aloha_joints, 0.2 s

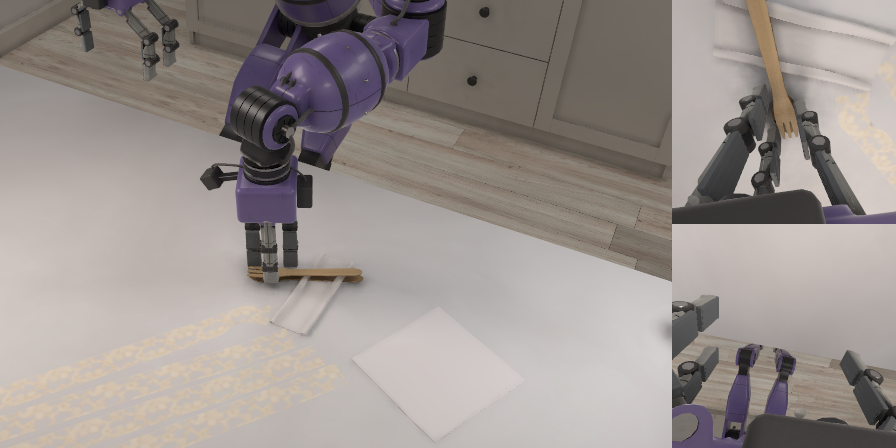R joints 130 55 -70 99 102 -99 74, 583 -8 186, 0 0 -100, 0 -100 0, 128. L joints 109 68 -70 61 89 -89 134, 740 351 29, -2 4 -100, 90 43 0, 23. Torso joints 268. Camera 1571 793 862, -72 -30 -63, -43 90 6
[1.898, 1.186, -1.220, 1.064, 1.552, -1.552, 2.331, 0.18, 2.264, 0.961, -1.219, 1.728, 1.774, -1.721, 1.299, 1.00, 0.268]

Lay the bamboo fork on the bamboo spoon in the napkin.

[1.894, 1.187, -1.219, 1.068, 1.549, -1.547, 2.334, 0.16, 2.264, 0.961, -1.219, 1.727, 1.774, -1.720, 1.299, 1.00, 0.268]
